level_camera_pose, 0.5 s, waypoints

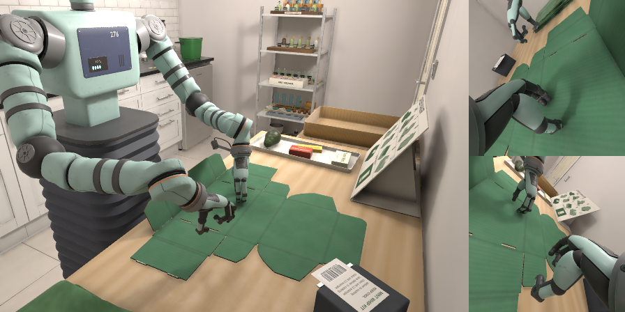R -28 462 621, 10 99 7, 84 -12 53, 28, tips 13 11 90, 13 68 92, 5 36 63. L 24 511 855, -1 100 5, -16 -5 99, 40, tips 13 -13 104, 18 -65 106, 3 -65 105. Base. Camera 528, 1 41 91, 100 -2 0
R493616405510599507584488553028t500500500i500500500m500500500 L506628464499600505484495599040t500500500i500500500m500500500 B500500500

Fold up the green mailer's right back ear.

R498624401510599506583488555028i500500499 L506630464499600507484493598043i499494500m500501501
